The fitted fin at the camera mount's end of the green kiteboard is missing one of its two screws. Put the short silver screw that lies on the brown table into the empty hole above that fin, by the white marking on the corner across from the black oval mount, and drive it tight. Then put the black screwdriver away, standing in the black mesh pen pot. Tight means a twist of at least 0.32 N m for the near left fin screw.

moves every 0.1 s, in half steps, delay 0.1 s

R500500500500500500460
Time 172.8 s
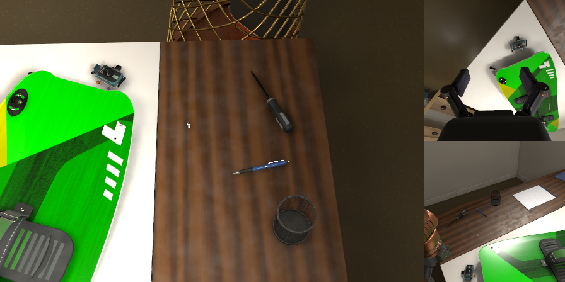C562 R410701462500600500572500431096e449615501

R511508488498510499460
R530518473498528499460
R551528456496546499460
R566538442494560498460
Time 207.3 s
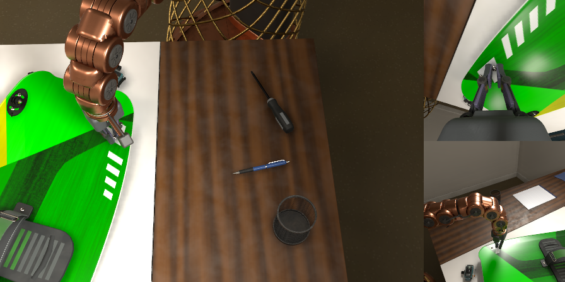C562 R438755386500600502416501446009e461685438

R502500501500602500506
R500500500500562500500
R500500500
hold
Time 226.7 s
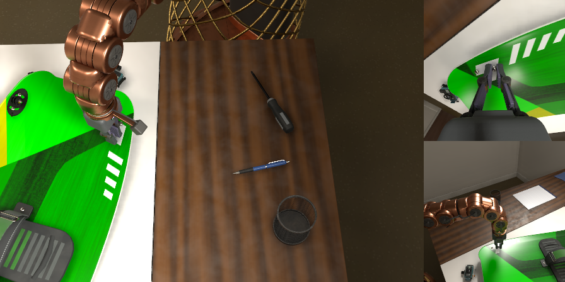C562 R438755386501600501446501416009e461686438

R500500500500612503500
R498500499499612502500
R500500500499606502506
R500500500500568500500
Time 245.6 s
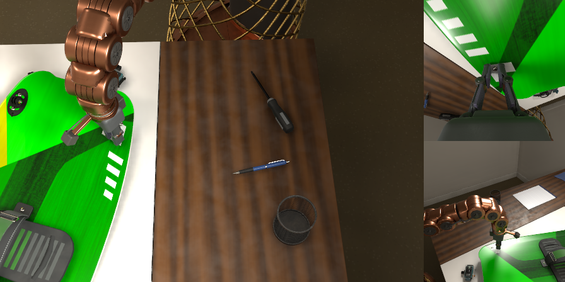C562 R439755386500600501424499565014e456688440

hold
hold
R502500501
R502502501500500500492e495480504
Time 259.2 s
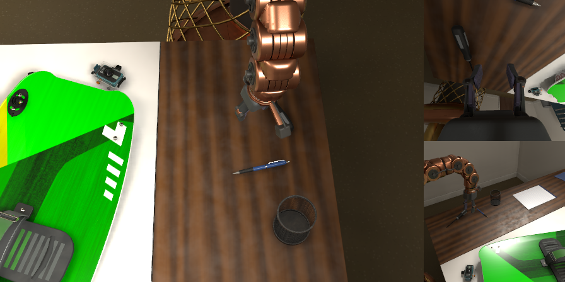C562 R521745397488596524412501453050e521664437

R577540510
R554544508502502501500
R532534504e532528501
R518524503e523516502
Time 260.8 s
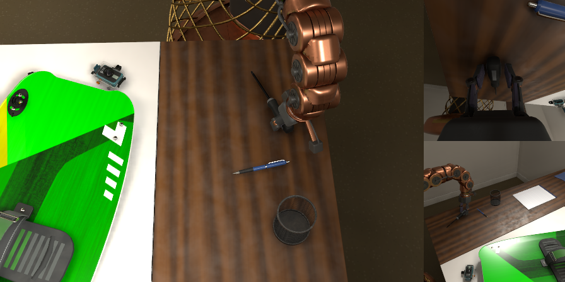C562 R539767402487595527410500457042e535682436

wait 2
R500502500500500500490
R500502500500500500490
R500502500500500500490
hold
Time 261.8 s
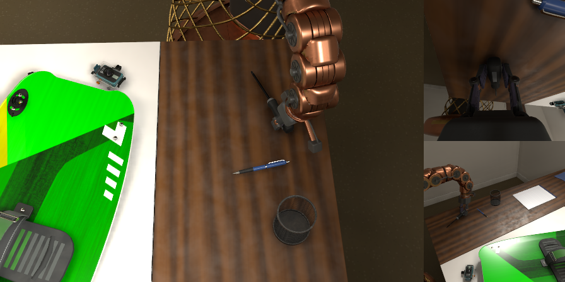C562 R539767402487595527410500456032e535682436

hold
hold
hold
hold
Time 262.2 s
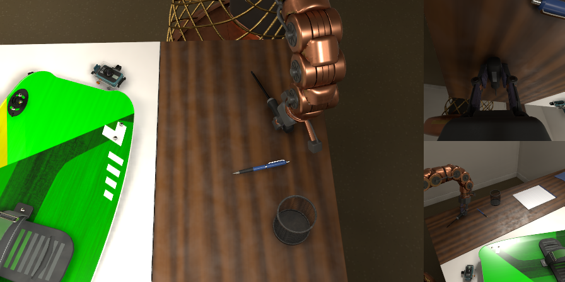C562 R539767402487595527410500456027e535682436

R499466502
R499430502
R500420500
R500444500
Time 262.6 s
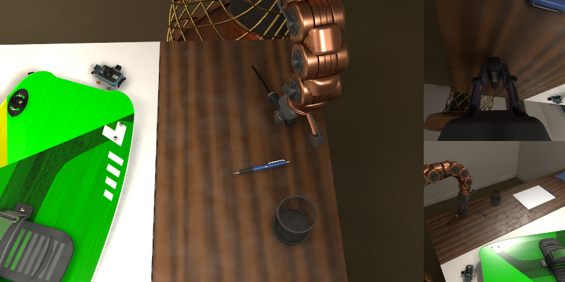C562 R539758402487596526410500456027e535676437

R499468502
hold
hold
hold
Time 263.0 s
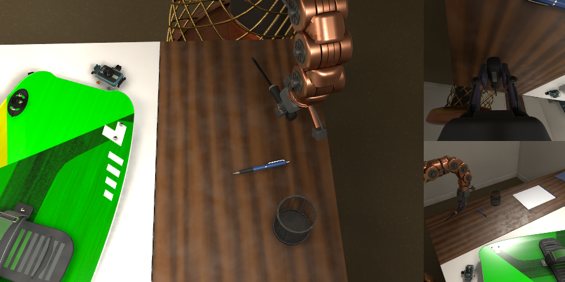C562 R539753402487595527410500457027e535671438

hold
R506478482494498495500
R513456462486494489500
R519434444479490482500
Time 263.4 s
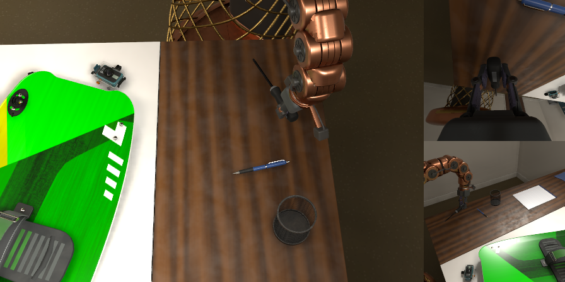C562 R540750400489596524410501456027e535671438

R522424437476488479500
R522418434471488478500
R523418432470488477500
R519420434468486476500
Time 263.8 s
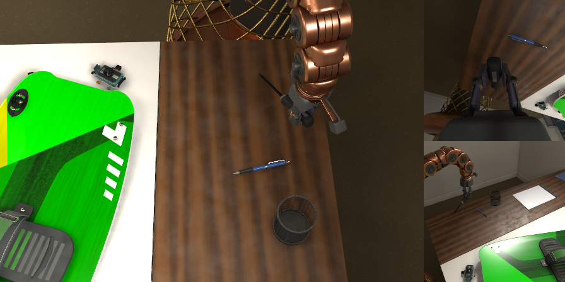C562 R545734386502600506415505448027e531662439

R518424436467486478500
R516428439466488479500
R514432441467488480500
R512440444466488482500
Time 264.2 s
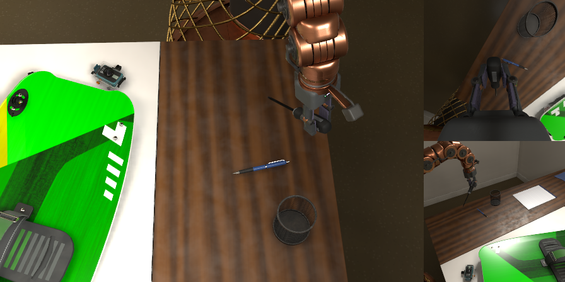C562 R549718373518597484421504439027e526654441

R511446446464488481500
R510448447463488482500
R507452450462488484500
R508458453462488484500
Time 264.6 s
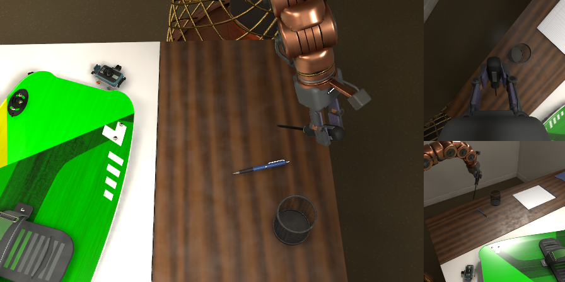C562 R551707361532587463427498431027e521648443

R502464457462490484500
R502468457462492484500
R503472460462492487500
R503482460461492488500
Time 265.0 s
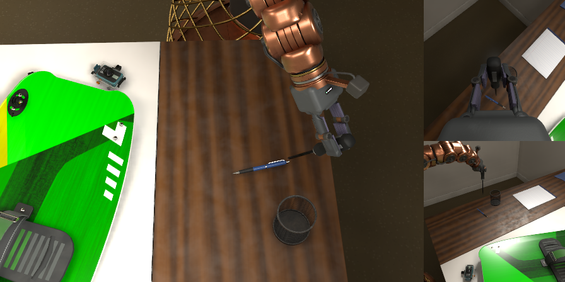C562 R553699352544571445432487428027e516645445

R502492461463494490500
R502506461470496490500
R503516462478498493500
R502524471487498498500
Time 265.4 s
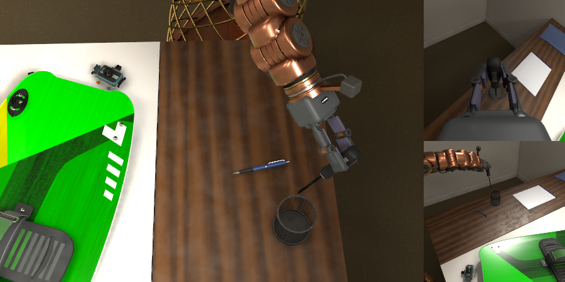C562 R553698343552553433434475429027e513650444

R503520482494500498500
R503516492
hold
hold
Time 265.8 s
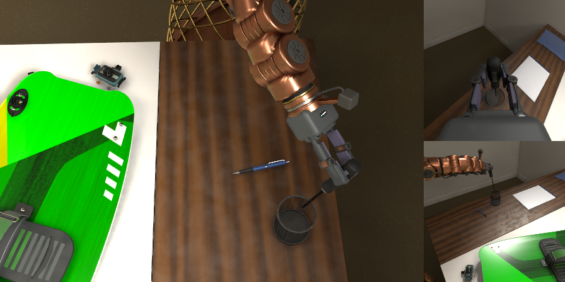C562 R554702340553549431434473430027e514657442

hold
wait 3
R496500499
hold
hold
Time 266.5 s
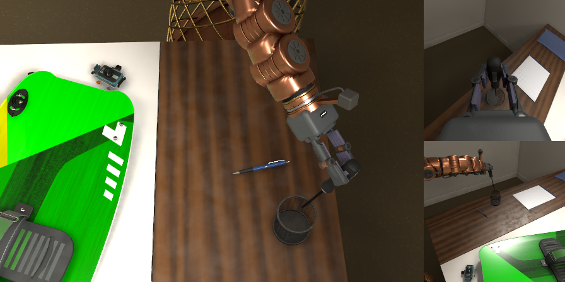C562 R553702340553550431434473430027e514657442

R500498500
hold
hold
R501522498501500506500
R502548497499500512500
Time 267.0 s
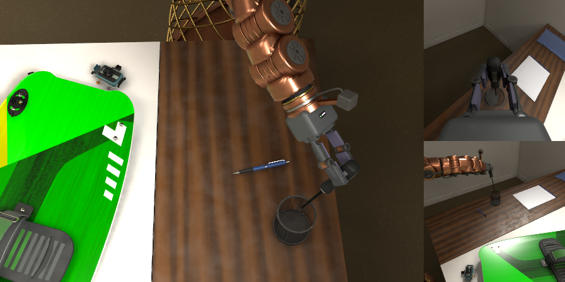C562 R553702339552550431434473430027e514657441

R498568496499500512500
R494570498497502510500
R486572499498502509500
R484570501498502506500
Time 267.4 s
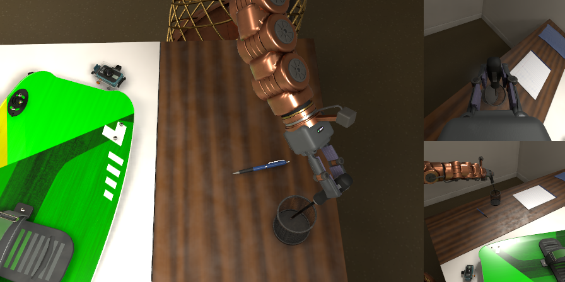C562 R553716338548553430436467431027e516664440

R484562498499502504500e507544498
R491552498499502504500
R493538500498502506500
R499528502497502508500
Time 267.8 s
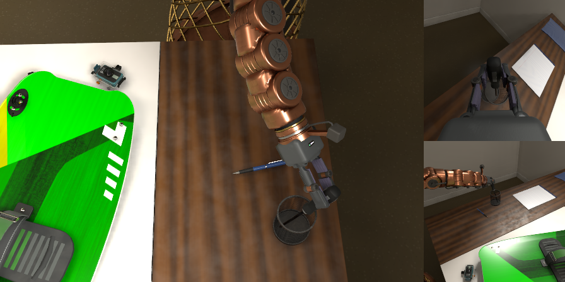C562 R550729338545554429436464432027e517673439

R506518502498502509500
R508514503498502509500
R508508503497502508500
R506506502498502506500
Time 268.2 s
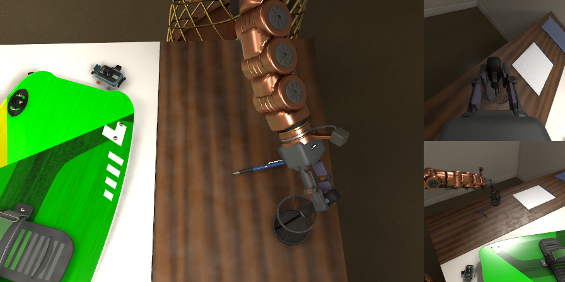C562 R551733339541556428438459433027e520674439

hold
R500500500
hold
hold
R500500500501500498518
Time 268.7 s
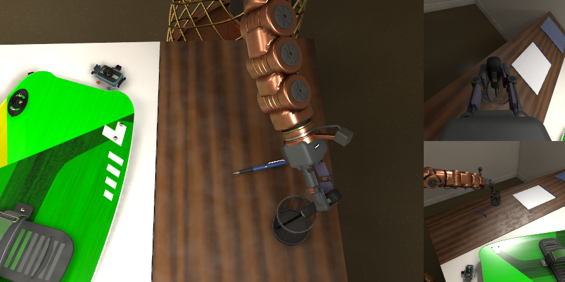C562 R552733339540556427439457434027e521674439

hold
hold
hold
hold
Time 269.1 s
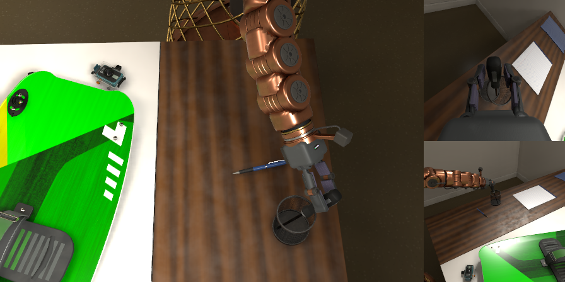C562 R552734339540556427438458434042e521674439

hold
hold
R500500500
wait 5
R502498501
hold
hold
hold
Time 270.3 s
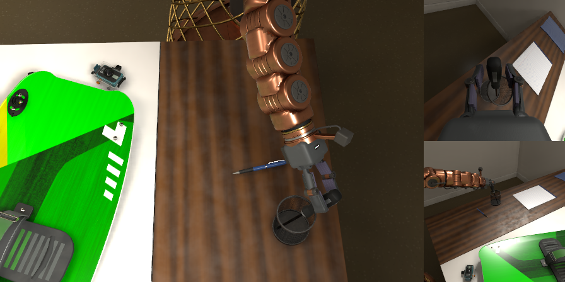C562 R552733339540556427438458434045e521674439

R501506496506504509500
R503508490512508517460
R502506491510508513460
R500502497504506505460
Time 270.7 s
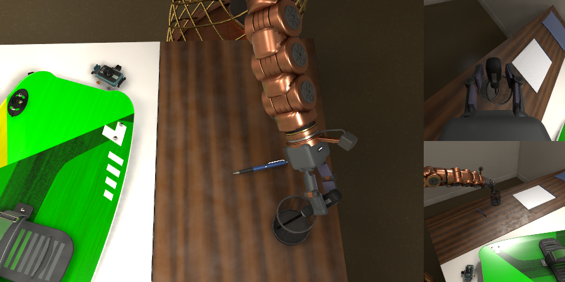C562 R552734337534561429439457433045e523673438

R497504500502502501460
hold
hold
R499500502
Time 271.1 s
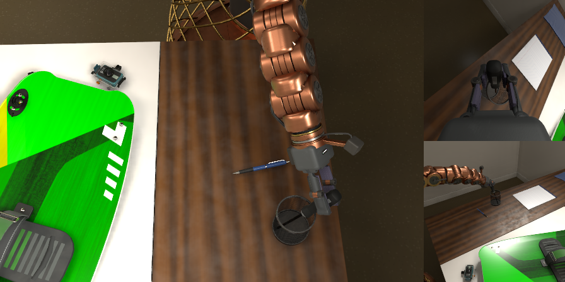C562 R552735337531564430439457434027e524674437

hold
hold
hold
R501498498503502500500
R500492497505502496500
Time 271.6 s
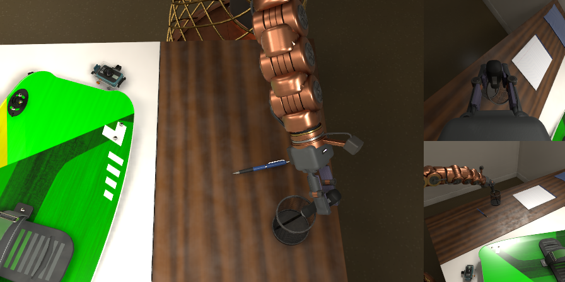C562 R552735337531564430439457434026e524673437

R497476498506500492500
R494458498505496486500
R504428501502496487500
R516404502501498488500
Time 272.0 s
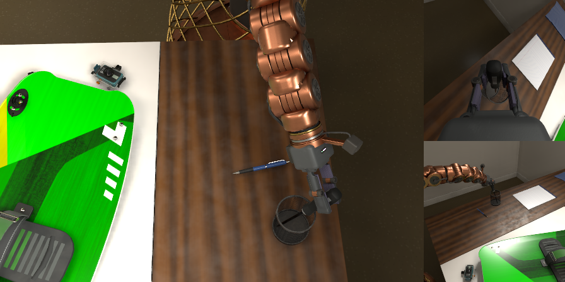C562 R552730337535565432437463432026e522672437

R521400506503498490500
R513412502503498490500
R509420502
R506428499501498496500
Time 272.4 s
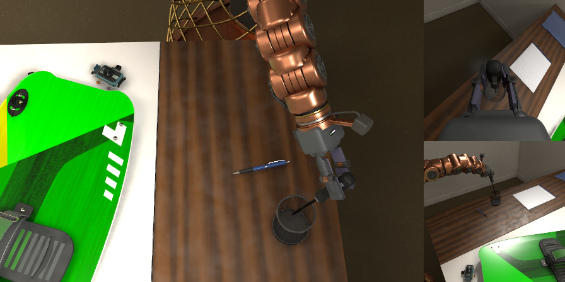C562 R555712337540563434435469431026e521663438

R503454500
hold
hold
hold
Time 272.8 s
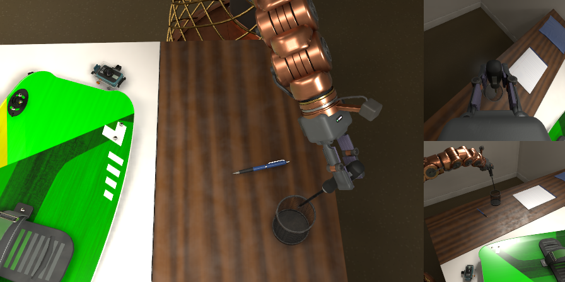C562 R556702337542563434435470430026e521661438

hold
R474494511500500497500
R449492522501500496500e464460521
R420486533503502492500e445454526
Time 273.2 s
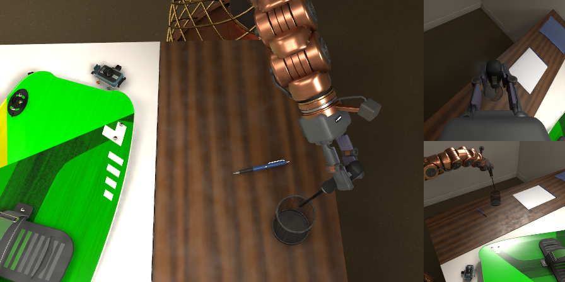C562 R554702338543562434435471430026e520659439

R409492534506504492500
R398488536504504491500
R398494536506502489500
R398496536506502489500
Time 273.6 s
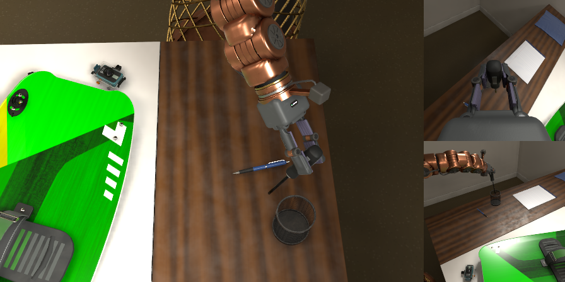C562 R536700345545560434431476432026e506650445

R395498534506502489500
R396498535506502489500
R396500535506504489500
R394502535506504489500
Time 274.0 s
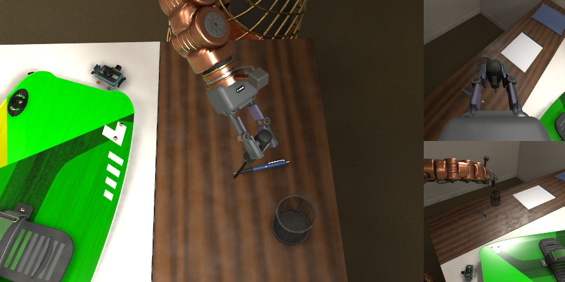C562 R515699352549558435428484432026e489646451

R395504536506502489500
R395504536506502489500
R395506534506502489500e434524521
R395508534506502489500e438530519
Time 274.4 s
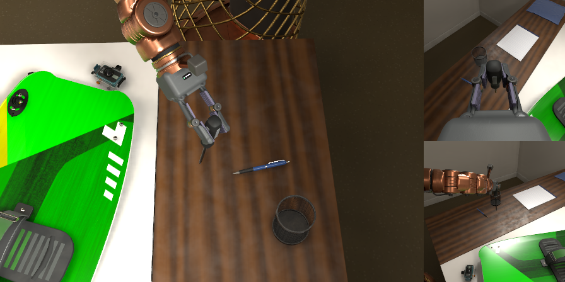C562 R494699359551556435425492434026e473647457

R395510534506504489500e440532517
R395506536506504489500e441534516
R395510536506502489500e440540513
R395510534503502490500e438546509
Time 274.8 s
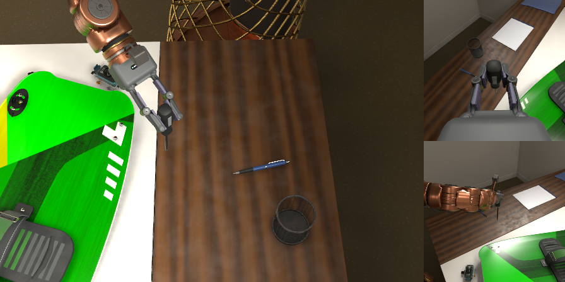C562 R472700367554554436423501436026e460653461

R396516535504502488500e434550508
R398520536506502489500e428552509
R404528535504502491500e428554509
R421536528502502494500e440552510
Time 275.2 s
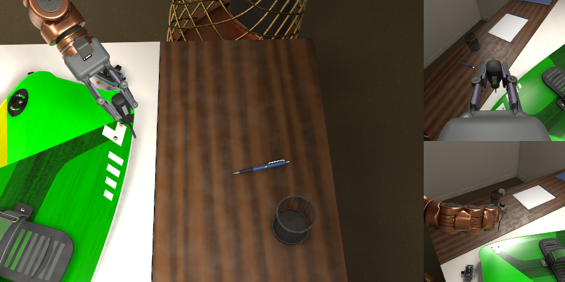C562 R451703374557552437423509437026e447662463

R444546525e458548509
R466540515
R483530510
R495516504
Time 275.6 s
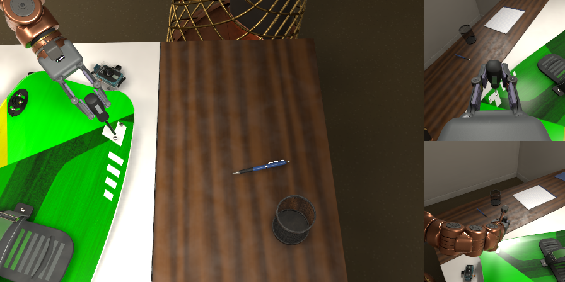C562 R438711378558551436422511438026e437672464

R499504502
hold
hold
hold
R499504502
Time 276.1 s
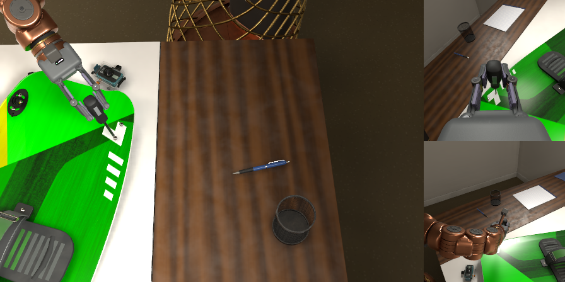C562 R437714379558551437422511438026e437673465

R499508502
R499508502
R500506500
hold
